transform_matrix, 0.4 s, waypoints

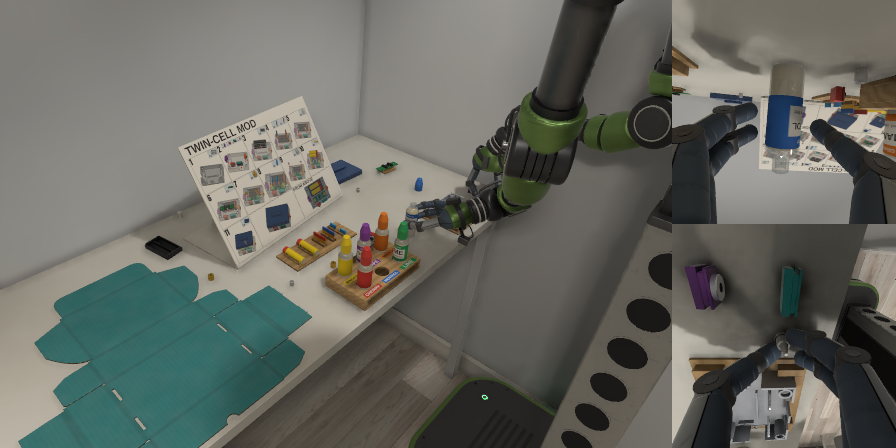R 360 -256 842, -10 12 -99, -98 -17 7, 7, tips 0 -11 145, 12 10 147, -12 16 147. L 412 8 877, 89 15 -42, -17 99 0, 49, tips 0 34 146, 12 -33 147, -12 -32 147. Base. Camera -121 891 1545, 55 -61 -57, -73 -69 3
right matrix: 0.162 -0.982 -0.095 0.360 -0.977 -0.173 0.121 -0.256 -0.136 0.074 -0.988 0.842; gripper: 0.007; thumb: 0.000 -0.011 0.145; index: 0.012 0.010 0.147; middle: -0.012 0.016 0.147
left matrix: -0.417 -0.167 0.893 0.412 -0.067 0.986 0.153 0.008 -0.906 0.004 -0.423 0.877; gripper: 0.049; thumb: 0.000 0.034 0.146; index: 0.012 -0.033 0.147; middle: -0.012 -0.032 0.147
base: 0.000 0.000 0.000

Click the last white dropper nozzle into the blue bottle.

right matrix: 0.279 -0.954 -0.111 0.365 -0.950 -0.291 0.110 -0.231 -0.137 0.075 -0.988 0.904; gripper: 0.000; thumb: 0.000 -0.004 0.142; index: 0.012 -0.001 0.143
left matrix: -0.419 -0.159 0.894 0.412 -0.047 0.987 0.153 0.008 -0.907 0.022 -0.421 0.877; gripper: 0.031; thumb: 0.000 0.024 0.146; index: 0.012 -0.024 0.147; middle: -0.012 -0.022 0.147
